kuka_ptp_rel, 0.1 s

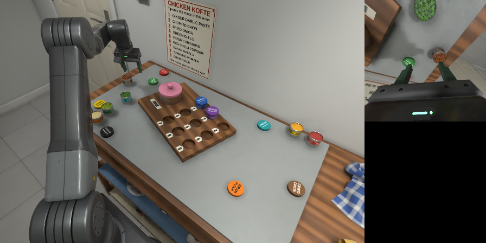R joints -45 61 41 -5 64 16, 649 476 125, 22 12 -97, -50 87 -1, 68. Torso joints 493. Base. Camera 79 -293 701, 55 44 -71, 63 -78 0

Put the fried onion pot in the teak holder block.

PTP_REL {A1 -0.85, A2 1.87, A3 -2.71, A4 0.08, A5 0.92, A6 0.20}
